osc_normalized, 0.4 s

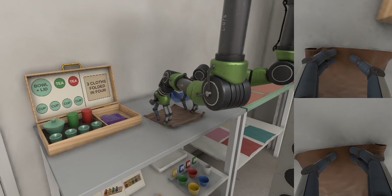R 466 -115 871, -2 0 -100, -100 -2 2, 33, tips 0 -26 145, 12 25 147, -12 25 147. L 459 110 871, -3 0 -100, 100 5 -3, 33, tips 0 26 145, 12 -25 147, -12 -25 147. Base. Camera -192 709 1290, 75 -58 -32, -61 -79 -1

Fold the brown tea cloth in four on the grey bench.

[-0.001, 0.001, -0.013, 0.000, 0.000, 0.000, 0.46, 0.000, 0.000, 0.000, 0.000, 0.000, 0.000, 0.000, 0.000, 0.000, -0.005, 0.001, -0.010, 0.000, 0.000, 0.000, 0.47, 0.000, 0.000, 0.000, 0.000, 0.000, 0.000, 0.000, 0.000, 0.000, 0.000, 0.000, 0.000]
